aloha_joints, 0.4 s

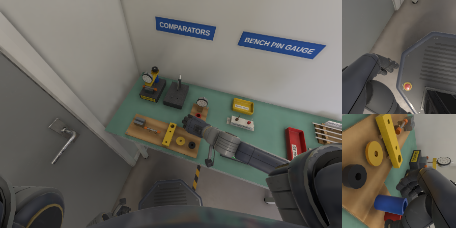R joints 88 49 -135 119 -3 -38 -7, 401 -145 905, 59 -25 -77, 40 92 0, 59, tips 15 10 124, 21 84 125, 4 83 125, -12 84 122, -28 89 109. L joints -6 -40 15 69 36 -34 9, 37 211 596, -38 -56 -74, -59 -47 66, 96, tips 15 12 123, 21 -106 124, 4 -106 125, -13 -107 122, -28 -104 102. Torso joints 666. Base. Head -4 58. Camera 100 -6 1513, 53 -4 -85, -7 -100 0
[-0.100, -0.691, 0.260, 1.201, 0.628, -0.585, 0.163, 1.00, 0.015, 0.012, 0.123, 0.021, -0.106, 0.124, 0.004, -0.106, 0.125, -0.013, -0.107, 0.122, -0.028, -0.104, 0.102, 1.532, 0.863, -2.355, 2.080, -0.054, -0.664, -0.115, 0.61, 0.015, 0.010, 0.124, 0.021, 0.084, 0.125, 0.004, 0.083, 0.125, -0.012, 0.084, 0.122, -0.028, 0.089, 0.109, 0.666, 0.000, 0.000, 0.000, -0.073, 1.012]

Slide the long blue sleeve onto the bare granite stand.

[-0.100, -0.691, 0.260, 1.201, 0.628, -0.585, 0.163, 1.00, 0.015, 0.012, 0.123, 0.021, -0.106, 0.124, 0.004, -0.106, 0.125, -0.013, -0.107, 0.122, -0.028, -0.104, 0.102, 1.536, 0.864, -2.358, 2.073, -0.056, -0.655, -0.114, 0.25, 0.015, 0.028, 0.124, 0.021, 0.064, 0.125, 0.004, 0.064, 0.125, -0.012, 0.065, 0.122, -0.027, 0.067, 0.109, 0.666, 0.000, 0.000, 0.000, -0.073, 1.011]
